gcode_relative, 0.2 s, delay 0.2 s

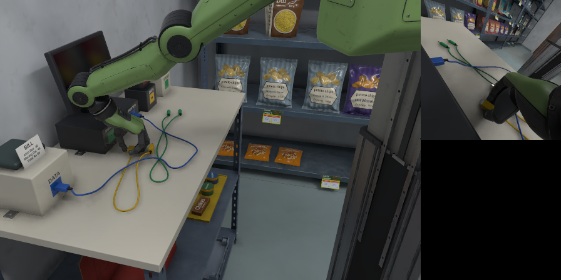R 459 -418 17, 7 -14 -99, -99 7 -8, 20, tips 16 30 125, 21 65 126, 4 65 125, -12 47 117. Base. Camera 442 498 539, -20 -85 -49, -97 23 0

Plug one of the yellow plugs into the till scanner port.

G91 G1 X0.0 Y0.0 Z0.0 A0.0 B0.0 C0.0 S0.2
M100 (thumb) 0.0 3.0 0.0
M100 (index) 1.0 -3.0 0.0
M100 (middle) 0.0 -3.0 0.0
M100 (ring) 0.4 -1.0 -43.4
